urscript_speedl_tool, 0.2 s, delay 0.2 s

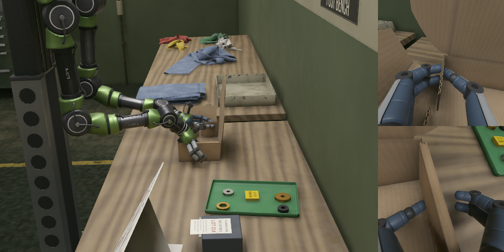R 30 804 1766, 57 74 -36, -24 -27 -93, 47, tips 0 -33 127, 12 31 131, -12 31 131. L 62 757 2028, 95 30 11, 11 2 -99, 0, tips 0 10 145, 12 -5 138, -12 -5 138. Base. Camera 819, -2 35 94, 100 5 0

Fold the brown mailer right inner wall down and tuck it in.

speedl(in_tool([-0.012, 0.000, 0.015, -0.06, 0.00, 0.03]), a=5) # right
rq_move(193) # right
set_thumb([0.000, 0.000, 0.000]) # right
set_index([0.000, 0.000, 0.000]) # right
set_middle([0.000, 0.000, 0.000]) # right
speedl(in_tool([0.000, 0.000, 0.000, 0.00, 0.00, 0.00]), a=5) # left
rq_move(255) # left
set_thumb([0.000, 0.000, 0.000]) # left
set_index([0.000, 0.000, 0.000]) # left
set_middle([0.000, 0.000, 0.000]) # left
set_base([0.000, 0.000, 0.00])
